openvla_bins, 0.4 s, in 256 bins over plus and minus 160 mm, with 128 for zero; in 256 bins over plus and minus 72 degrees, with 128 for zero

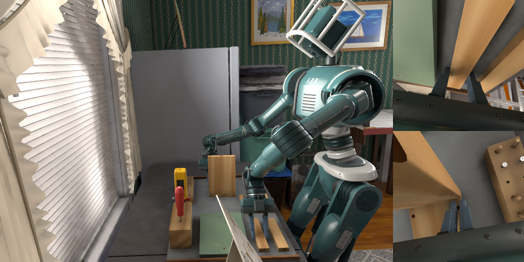R 67 253 1320, 0 97 -23, -100 2 10, 6. L 215 354 968, 3 96 -29, 100 -3 -1, 33. Base. Camera 1351, -4 -97 -23

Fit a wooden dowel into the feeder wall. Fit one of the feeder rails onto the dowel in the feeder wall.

128 133 129 128 128 128 0 128 128 128 128 128 128 0 128 128 128
